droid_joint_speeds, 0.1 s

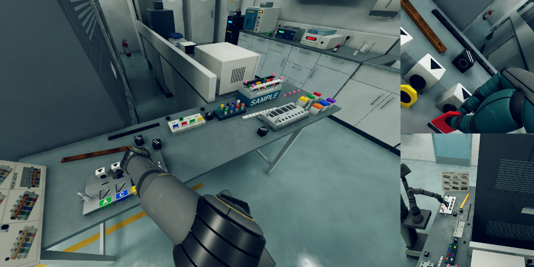R joints 47 -23 79 126 -12 26 51, 412 195 75, 10 -2 -99, 99 -8 10, 0, tips 13 33 105, 14 45 106, 5 38 54. Torso joints 490. Base. Camera 11 123 583, 62 -32 -72, -45 -89 0

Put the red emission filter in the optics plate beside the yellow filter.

[0.05, -0.01, 0.05, 0.02, 0.00, -0.04, 0.02, 1.00, 0.000, 0.000, 0.000, 0.000, 0.000, 0.000, 0.000, 0.000, 0.000, 0.000, 0.000, 0.000, 0.00]
